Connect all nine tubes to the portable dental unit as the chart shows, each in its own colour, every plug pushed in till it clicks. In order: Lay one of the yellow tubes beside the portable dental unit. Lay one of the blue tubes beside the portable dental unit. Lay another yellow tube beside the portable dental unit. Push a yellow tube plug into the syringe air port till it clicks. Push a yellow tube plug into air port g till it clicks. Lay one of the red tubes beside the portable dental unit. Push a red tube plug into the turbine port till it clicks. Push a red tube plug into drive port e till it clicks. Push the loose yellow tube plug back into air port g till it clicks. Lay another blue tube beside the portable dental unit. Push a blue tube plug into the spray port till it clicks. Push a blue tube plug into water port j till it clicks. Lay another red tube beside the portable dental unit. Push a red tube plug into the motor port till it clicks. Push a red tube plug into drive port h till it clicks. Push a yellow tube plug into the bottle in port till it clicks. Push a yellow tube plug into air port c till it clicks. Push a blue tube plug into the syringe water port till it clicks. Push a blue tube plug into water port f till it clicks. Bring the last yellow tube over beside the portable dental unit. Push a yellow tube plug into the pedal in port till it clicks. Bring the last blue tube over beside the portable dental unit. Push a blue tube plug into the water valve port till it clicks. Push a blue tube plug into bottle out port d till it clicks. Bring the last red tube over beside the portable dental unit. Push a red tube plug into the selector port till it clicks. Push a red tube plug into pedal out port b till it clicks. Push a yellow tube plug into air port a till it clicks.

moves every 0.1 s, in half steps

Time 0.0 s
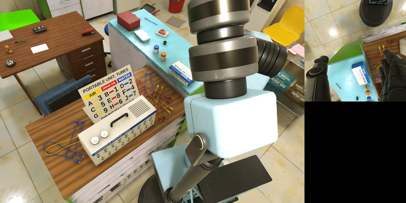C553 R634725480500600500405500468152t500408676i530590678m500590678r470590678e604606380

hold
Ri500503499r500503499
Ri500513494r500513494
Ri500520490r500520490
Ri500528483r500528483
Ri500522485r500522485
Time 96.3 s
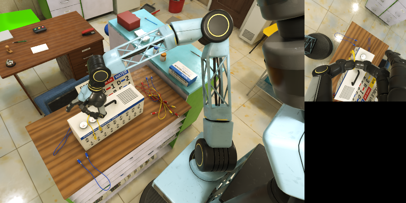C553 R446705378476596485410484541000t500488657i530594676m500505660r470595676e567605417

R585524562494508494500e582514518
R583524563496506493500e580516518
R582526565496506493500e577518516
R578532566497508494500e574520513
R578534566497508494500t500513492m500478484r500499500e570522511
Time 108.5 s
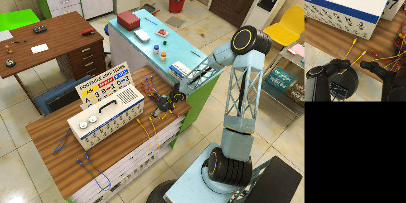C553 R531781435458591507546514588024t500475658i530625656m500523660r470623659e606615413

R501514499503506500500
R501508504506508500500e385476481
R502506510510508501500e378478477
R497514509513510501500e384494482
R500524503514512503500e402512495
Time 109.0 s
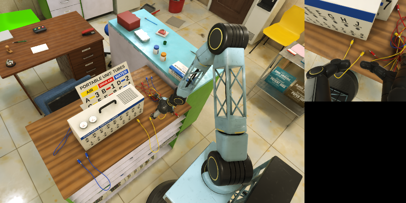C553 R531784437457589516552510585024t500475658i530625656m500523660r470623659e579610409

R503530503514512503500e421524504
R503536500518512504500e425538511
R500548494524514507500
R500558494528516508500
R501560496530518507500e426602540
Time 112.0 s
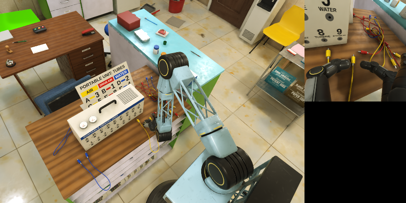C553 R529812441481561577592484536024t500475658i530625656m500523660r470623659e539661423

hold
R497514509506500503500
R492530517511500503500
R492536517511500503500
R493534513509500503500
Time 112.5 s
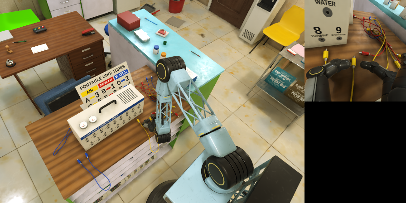C553 R527817444480556580592484535024t500475658i530625656m500523660r470623659e537669424

R496530507
R500526503503500500500
R499514501
R501508499
Rt500502500m500497500r500502498
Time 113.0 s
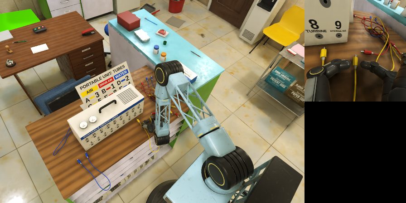C553 R526821445479554582593484534023t500476657i530625656m500523660r470623659e537675424

Rt500504501m500495500
Rm500495500
Rt500504500m500495500
Rt500504500m500495500
Rt500504500m500495500
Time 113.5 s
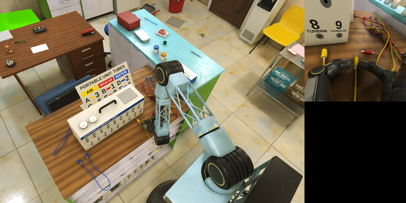C553 R526822445479554581593485534014t500479658i530625656m500516660r470622659e537675424

Rt500505500m500495500
R504506501t500505499m500499500
Rt500505499m500501500
Rt500501499m500499499
Rt500505497i500497503m500489495r500500499
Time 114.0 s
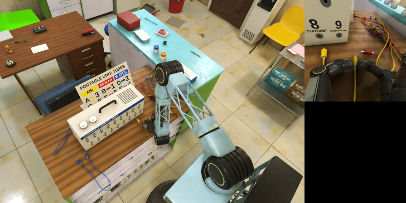C553 R526822445479554582593484534008t500482658i530625656m500514660r470622659e537675424

Rt500510494i500494505m500481489r500497502
Rt500514491i500493506m500476484r500493505
Ri500492506m500477485r500492506
Rt500516491i500492506m500476485r500492506
Ri500492506r500493505
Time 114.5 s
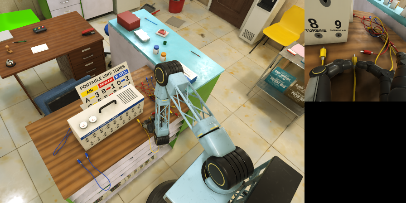C553 R527821445480554582592483534007t500482658i530615664m500512660r470615665e536675424

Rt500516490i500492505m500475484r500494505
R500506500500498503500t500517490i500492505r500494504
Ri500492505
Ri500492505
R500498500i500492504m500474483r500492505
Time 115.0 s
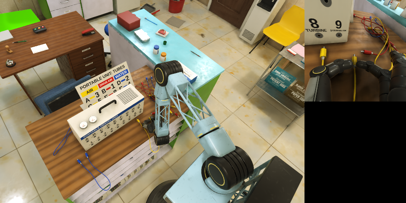C553 R527821445480554582592482534006t500482659i530603672m500512661r470614666e536675424

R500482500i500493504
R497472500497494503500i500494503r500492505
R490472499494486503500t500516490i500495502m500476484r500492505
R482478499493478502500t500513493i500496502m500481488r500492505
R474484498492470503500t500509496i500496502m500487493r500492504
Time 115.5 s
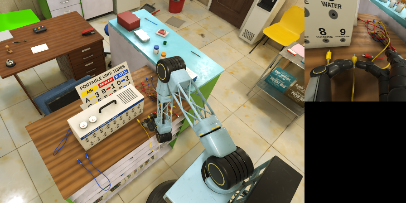C553 R524816445471556578589485544004t500483659i530594677m500510661r470603673e538667424

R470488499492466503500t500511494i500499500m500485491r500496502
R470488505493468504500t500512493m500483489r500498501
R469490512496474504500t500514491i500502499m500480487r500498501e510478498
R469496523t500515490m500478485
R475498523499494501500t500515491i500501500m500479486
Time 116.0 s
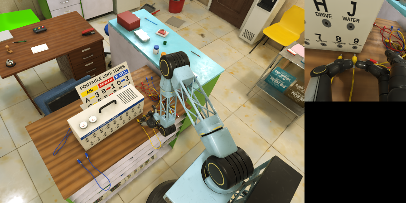C553 R515813447453558566576489564004t500483659i530594677m500510661r470597676e541660423

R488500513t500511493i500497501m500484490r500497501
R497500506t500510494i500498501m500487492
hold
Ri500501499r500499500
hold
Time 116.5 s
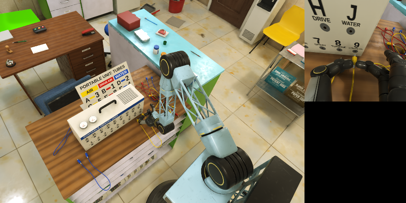C553 R513813449452558565575490565004t500483660i530592677m500511661r470594677e541660423

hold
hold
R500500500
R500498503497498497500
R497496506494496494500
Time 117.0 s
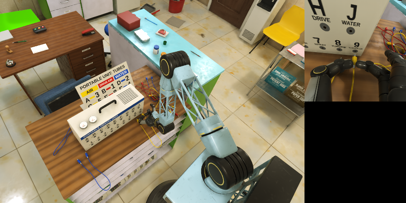C553 R513813449452559564575490565004t500483660i530593676m500511661r470594677e541659423

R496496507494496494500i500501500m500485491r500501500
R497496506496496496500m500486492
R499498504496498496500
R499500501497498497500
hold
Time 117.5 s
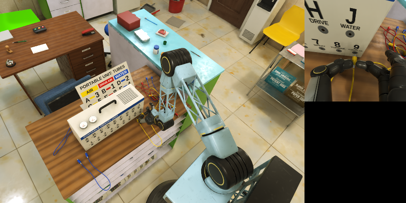C553 R513813450452564561573490568005t500483660i530594676m500511661r470595677e541655422

hold
hold
R499498501
R497498503
hold
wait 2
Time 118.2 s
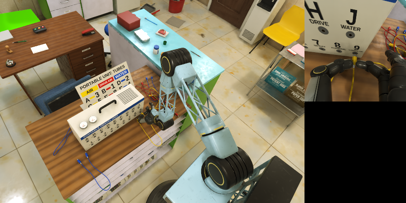C553 R512812450452564560572490568005t500482660i530594676m500511661r470595677e541654422

R497500503499500499500
R496500504
R494498506500502500500
R494498506
R493500507500500500500t500511493m500485491
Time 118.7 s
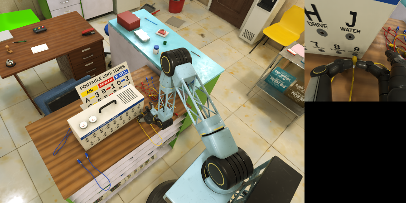C553 R511812451453564560573490568005t500482660i530594676m500511661r470595677e541654421

R493500507t500513492m500482489
R492500509t500514491m500480487
R492500509t500516490m500478486
Rt500517489m500476484
Rt500518488m500474482
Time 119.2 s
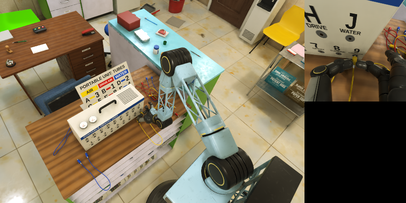C553 R511812452453565560573490568005t500482660i530594676m500511661r470595677e541653421

hold
hold
R497500506
R500500503i500501500
Rt500514490i500508496m500481487r500508496
R499500501t500505495i500520489m500495495r500520488
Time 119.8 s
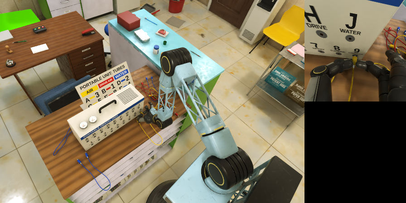C553 R511812452453565560573490568005t500482660i530596676m500511661r470596676e541653421

Rt500499498i500520488m500505499r500521487
Rt500498498i500516489m500506499r500516489
Ri500514489m500507500r500513490
Rm500504500r500510492
Rm500501500
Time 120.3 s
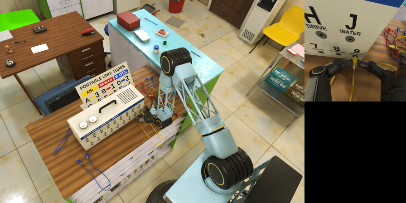C553 R510812452453564560573490568014t500481658i530623658m500518660r470622659e541654421

R501500499
R505500491501504501500
R511502483504506504500
R510506481504506504500
R508510486504506504500
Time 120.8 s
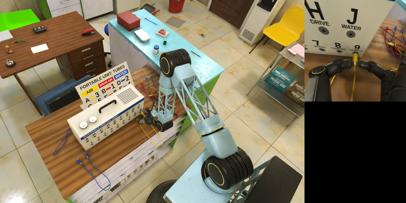C553 R512813450454562563575490565013t500481658i530625657m500517660r470625657e540656422

R508516491
R504520496
R500514500
hold
hold
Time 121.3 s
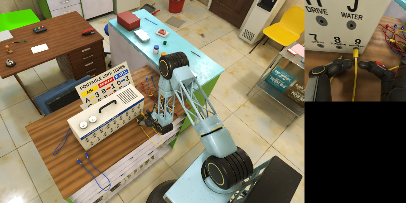C553 R513816448454561565576490564013t500481658i530625657m500517660r470625657e540661423

Rt500502500m500499500
Rt500501500m500499500
Rt500504498i500497502m500494497r500497502
Rt500501500i500500499m500499500r500499500
Ri500501499m500499500r500501500
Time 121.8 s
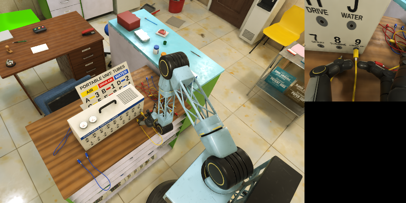C553 R513816448454561565576490564008t500483657i530623658m500514659r470623658e540661423

Rt500505498i500498502m500492497r500498502
Rt500500501i500501500m500500501r500501499
Rt500502499i500499501m500497499r500500501
Rt500499501i500501499m500503502r500502498
R497500506t500500501r500501499
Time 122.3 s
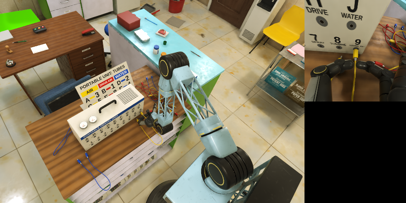C553 R513816449454561565576490564004t500485657i530624658m500512659r470624657e540661423

R493500510t500501501m500500502e487496493
R490498510t500504501i500501499m500496501e491498495
R492498509t500505500
R493498513m500499500
R489498514t500503501
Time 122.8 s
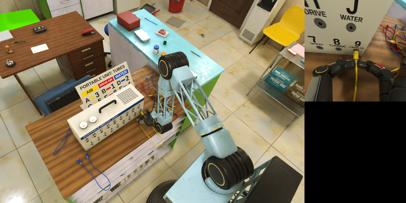C553 R512816450454561564576490564001t500489656i530625657m500513662r470624657e539661423

R486498517t500499500i500499501m500493496r500499501
R486498517t500505497i500494505m500483490r500496504
Rt500510494i500493506m500475484r500493506
R492498511t500512494i500492506m500474483r500492506
Ri500492506r500492506
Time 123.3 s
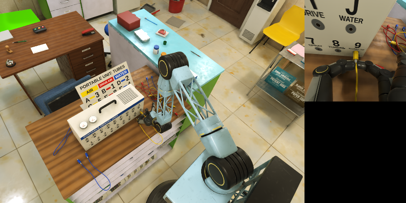C553 R511817451454561564576490564000t500490654i530617663m500508659r470617663e539661423

Ri500492506r500492506
Ri500492505r500492505
Ri500492505r500492505
Ri500492505r500492505
Ri500492505r500492505
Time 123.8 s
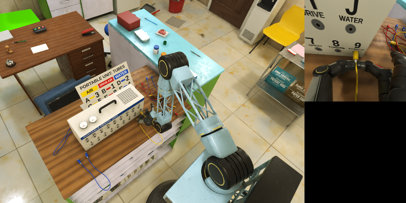C553 R511817451454561565576490564000t500490654i530605671m500508659r470607670e539661423

Ri500492505r500492505
Ri500492504r500492504
Rr500491504
hold
Ri500498501r500493504
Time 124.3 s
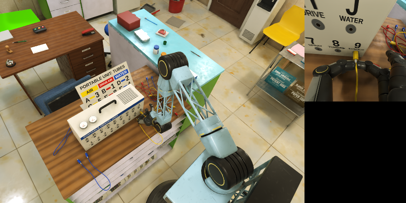C553 R511816451454561565576489564000t500490654i530596676m500508659r470600673e539661422

hold
hold
hold
hold
hold
R500496497r500496502
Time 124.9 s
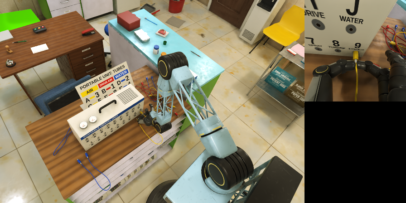C553 R511816451455561565576489564000t500490654i530595676m500508659r470600674e538661422

R510492484t500505498i500506497m500485490r500502499
R514482471500502500500t500494502i500517491m500501497r500515491
R511468466501504499500t500485504i500521487m500515501r500523485
R498464462501504499500t500484504i500519488m500517501r500521485
R482468461503504497500t500489502i500514489m500515501
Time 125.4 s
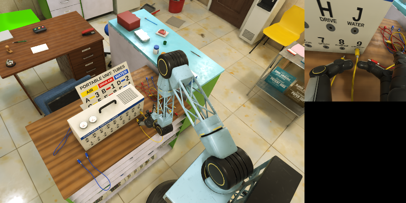C553 R513811444456561566577488562014t500480658i530615665m500517659r470620661e537656420

R468484461501506496500i500510492m500508501e454486470
R460498458501506496500m500502500r500503497e447500468
R461504465503504497500m500498500e453508474
R470504474
R483502483501502499500r500503497
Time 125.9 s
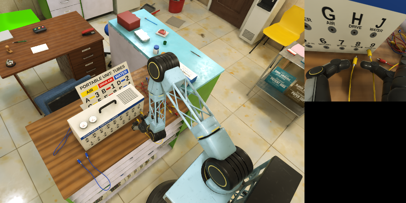C553 R504809435460561569579485559025t500475658i530625657m500523660r470622659e526656414

hold
R499500499
Rr500504496
R500500500
hold
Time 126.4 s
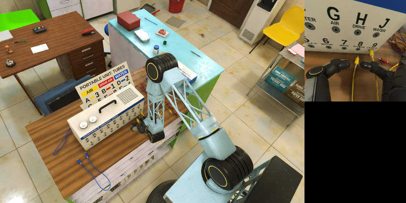C553 R503810434461561569580484558024t500475658i530625657m500522660r470622659e525656413

R500496500
R501480499
R506466494500504500500
R519486480500512500500
R532518464500520500500
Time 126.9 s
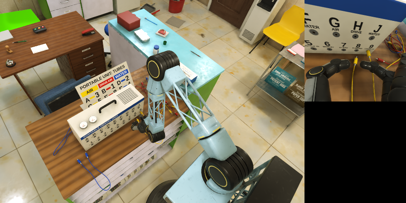C553 R505805431464561571582484555024t500475658i530625657m500522660r470622659e525652412

R532532464500522500500
R528530471500518500500
R517518483500510500500
R505508491
hold
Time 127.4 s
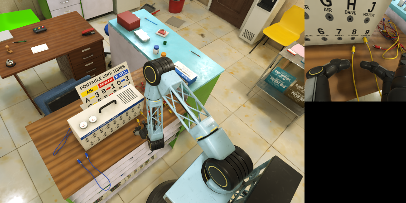C553 R511812425473561575588485544024t500475658i530625657m500522660r470622659e522662413

hold
hold
R492508517503506500500
R482518536507512501500
R475524546507514501500
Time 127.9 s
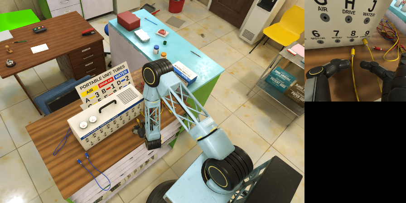C553 R508814430477559578591484539024t500475658i530625657m500522660r470622659e521664413

R474524547507516501500
R477522544509514503500
R479526536507512501500
R486528523504508501500
R495528509
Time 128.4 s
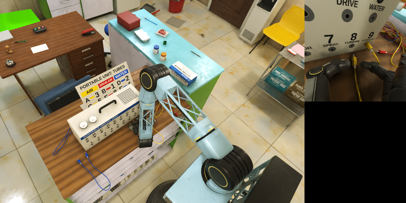C553 R503821440485554583595484528024t500475658i530625657m500522660r470622659e519673413

R500516503
Rt500501500m500498500r500503498
R501510501t500504500m500495500
Rt500504501
Rt500504501m500495500
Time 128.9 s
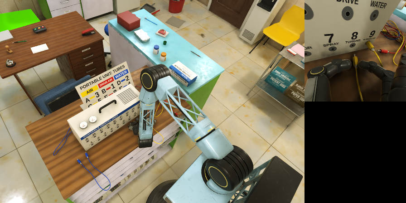C553 R503822440484554582595486528017t500478658i530625657m500518660r470625657e519674413

Rt500504500m500495500
Rt500504500m500495500
Rt500505500m500495500
Rm500501500
Rt500505500m500502500
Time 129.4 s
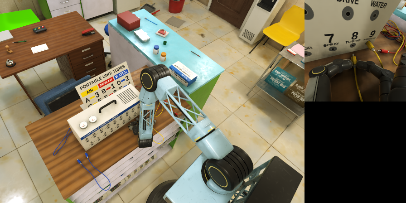C553 R503822440484554582595486528010t500481658i530625657m500514660r470625657e519674413

Rt500505499m500502500
Rt500506499
hold
Rt500502498m500496498r500499501
Rt500507495i500497503m500486493r500494505
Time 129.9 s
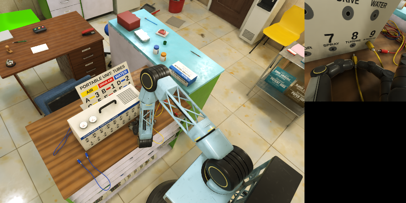C553 R503822440484554582595485528008t500483658i530625657m500515660r470625657e519674413

Rt500513492i500493506m500479487r500493506
Rt500515492i500492507m500477486r500493506
Rt500515491i500492506r500492506
Rt500516491i500492506r500492506
Ri500492506r500492506
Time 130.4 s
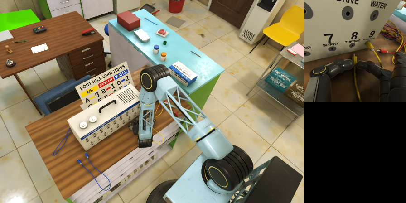C553 R503822440485554583595484528006t500483658i530613666m500513659r470619661e519674413

Ri500492505m500477486r500492506
Ri500493505
hold
Rt500517490i500496502m500477485r500492506
R507506498i500501499
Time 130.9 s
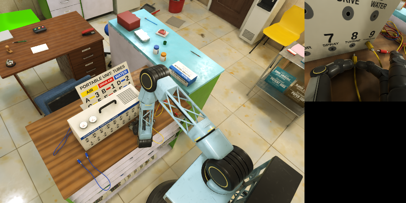C553 R503822440485554583595484528006t500483658i530604673m500512660r470617663e519674413

R513492490i500502499
R515474478500496500500i500498501r500492505
R507454470499490501500t500517489i500497502r500492505e498452490
R492442465494482503500t500516491i500498501m500478487r500492505
R475434462490472502500t500512493i500497501m500483491r500492505
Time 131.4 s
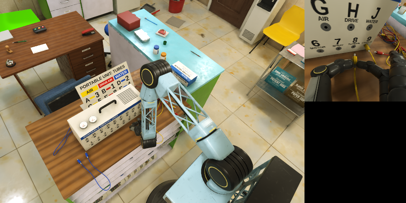C553 R503811432476557579591485538006t500484659i530604673m500513660r470605671e519664411

R467426460490466502500t500510494i500498501m500487493r500492505
R461424460492464503500t500511493i500497501m500484491r500491504
R458432468494466503500t500513492i500497502m500482489
R460456495497478503500t500514491i500497501m500480487r500496502
R466482518497490503500t500515490i500497501m500478485r500498501
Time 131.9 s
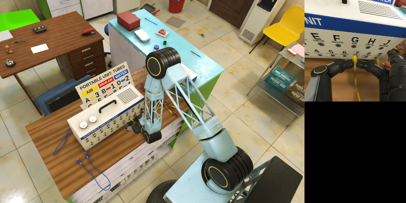C553 R492795426456560567578489561006t500484659i530599675m500513661r470596676e524643406

R479496519t500515491i500499500m500479487
R490498510t500511493i500496502m500484491r500496501
Rt500509495i500495502m500488493r500497501
Ri500496501r500499500
Rr500502500
hold
